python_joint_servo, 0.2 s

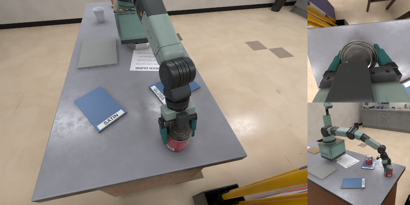R joints 1 80 20 42 -28 39 12, 739 40 995, 36 3 -93, 10 -100 0, 89. Camera 933 -80 1449, -61 11 -79, 19 98 0
arm.servo_j([0.023, 1.405, 0.349, 0.738, -0.486, 0.683, 0.203])
arm.gripper.move(0.089)

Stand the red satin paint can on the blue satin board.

arm.servo_j([0.025, 1.384, 0.348, 0.759, -0.484, 0.684, 0.207])
arm.gripper.move(0.068)
